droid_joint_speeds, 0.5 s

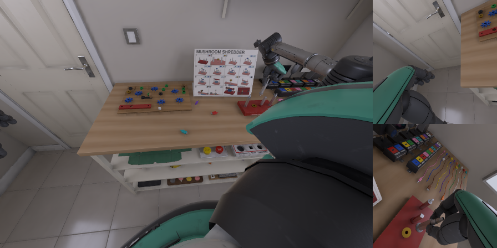R joints 73 88 -72 63 -127 90 -87, 307 -779 186, 0 0 -100, -46 -89 0, 1, tips 16 36 125, 17 58 126, 6 45 63, -10 43 55, -22 41 51. L joints 53 41 -30 118 45 -104 42, 486 189 279, 0 0 -100, -100 0 0, 96, tips 15 12 123, 21 -106 124, 4 -106 125, -13 -107 122, -28 -104 102. Torso joints 351. Base. Head -37 46. Camera 79 -49 528, 53 -42 -74, -60 -80 2

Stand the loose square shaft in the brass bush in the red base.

[-0.21, -0.06, -0.12, -0.07, 0.12, -0.26, 0.16, 1.00, 0.000, 0.000, 0.000, 0.000, 0.000, 0.000, 0.000, 0.000, 0.000, 0.000, 0.000, 0.000, 0.000, 0.000, 0.000, 0.00, 0.00, 0.00, 0.00, 0.00, 0.00, 0.00, 0.00, 0.000, 0.000, 0.000, 0.000, 0.000, 0.000, 0.000, 0.000, 0.000, 0.000, 0.000, 0.000, 0.000, 0.000, 0.000, 0.000, 0.000, 0.000, 0.000, 0.00, 0.00]
